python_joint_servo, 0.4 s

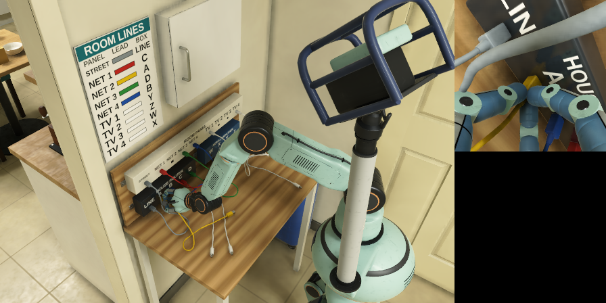R joints -27 52 102 37 -43 43, 634 228 77, 86 0 -51, 26 -86 43, 4, tips 0 -12 146, 5 2 145, -11 5 147. Torso joints 300. Base. Camera -186 913 1200, 46 -61 -64, -80 -60 -1
arm.servo_j([-0.470, 0.911, 1.783, 0.638, -0.757, 0.754])
arm.gripper.move(0.004)
arm.move_thumb(0.000, -0.012, 0.146)
arm.move_index(0.005, 0.002, 0.145)
arm.move_middle(-0.011, 0.005, 0.147)
torso.move(0.300)
base.move(0.000, 0.000, 0.000)

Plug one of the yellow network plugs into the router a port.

arm.servo_j([-0.473, 0.914, 1.789, 0.632, -0.776, 0.767])
arm.gripper.move(0.000)
arm.move_thumb(0.000, -0.006, 0.144)
arm.move_index(0.000, 0.000, 0.142)
arm.move_middle(-0.002, 0.001, 0.142)
